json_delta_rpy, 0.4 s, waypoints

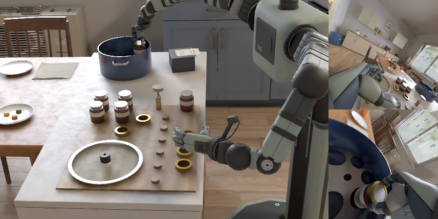R 408 -757 926, -8 -4 -100, 31 -95 2, 50, tips 13 8 104, 19 70 105, 5 69 106, -9 37 47. L 486 264 1052, -16 -98 -15, -99 16 0, 71, tips 12 2 104, 17 -80 105, 3 -81 105, -11 -81 103. Base. Camera 847 1395 1792, -21 -84 -49, -96 27 -5

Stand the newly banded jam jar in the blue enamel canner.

{"right": {"position": {"x": 0.0, "y": 0.0, "z": -40.0}, "rotation": {"roll": -0.1, "pitch": -0.2, "yaw": 0.0}, "grip": 0.42, "thumb": {"thumb_x": 3.4, "thumb_y": 40.1, "thumb_z": -12.1}, "index": {"index_x": -1.5, "index_y": -22.1, "index_z": -4.0}, "middle": {"middle_x": -0.2, "middle_y": -20.6, "middle_z": -6.0}, "ring": {"ring_x": 0.0, "ring_y": -1.4, "ring_z": 0.4}}, "left": {"position": {"x": -0.7, "y": 0.8, "z": 0.4}, "rotation": {"roll": -0.1, "pitch": 0.0, "yaw": 0.9}, "grip": 0.89, "thumb": {"thumb_x": -0.7, "thumb_y": 0.1, "thumb_z": -0.1}, "middle": {"middle_x": -0.3, "middle_y": -0.7, "middle_z": 0.4}, "ring": {"ring_x": 0.0, "ring_y": 0.2, "ring_z": 0.0}}, "base": {"forward": -0.2, "left": -0.4, "turn_left": 0.0}}
